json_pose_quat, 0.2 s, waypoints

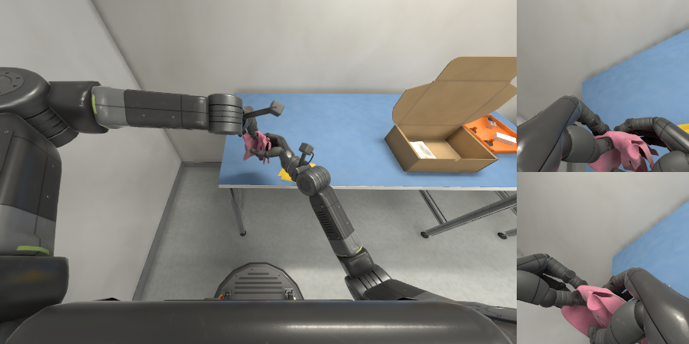R 500 8 969, 27 95 -16, 96 -27 1, 39, tips 15 19 124, 21 72 125, 4 75 125, -13 74 122, -27 76 109. L 509 14 1005, 16 -22 -96, -99 -5 -15, 0, tips 17 -40 125, 23 -53 127, 8 -51 126, -12 -47 122, -28 -48 109. Base. Head 0 52. Camera 84 0 1381, 59 0 -81, 0 -100 0
{"right": {"position": [0.500, 0.008, 0.969], "rotation": [0.391, -0.605, -0.461, -0.519], "gripper": 0.039, "thumb": [0.015, 0.019, 0.124], "index": [0.021, 0.072, 0.125], "middle": [0.004, 0.075, 0.125], "ring": [-0.013, 0.074, 0.122], "little": [-0.027, 0.076, 0.109]}, "left": {"position": [0.509, 0.014, 1.005], "rotation": [0.023, 0.713, -0.688, 0.134], "gripper": 0.000, "thumb": [0.017, -0.040, 0.125], "index": [0.023, -0.053, 0.127], "middle": [0.008, -0.051, 0.126], "ring": [-0.012, -0.047, 0.122], "little": [-0.028, -0.048, 0.109]}, "base": [0.000, 0.000, 0.000], "head": [-0.001, 0.901]}

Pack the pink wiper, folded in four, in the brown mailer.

{"right": {"position": [0.502, 0.008, 0.968], "rotation": [0.384, -0.611, -0.453, -0.524], "gripper": 0.031, "thumb": [0.015, 0.024, 0.124], "index": [0.021, 0.067, 0.125], "middle": [0.004, 0.070, 0.125], "ring": [-0.013, 0.068, 0.122], "little": [-0.027, 0.072, 0.109]}, "left": {"thumb": [0.021, -0.084, 0.098], "index": [0.018, -0.025, 0.112], "middle": [0.005, -0.038, 0.118], "little": [-0.028, -0.049, 0.109]}}
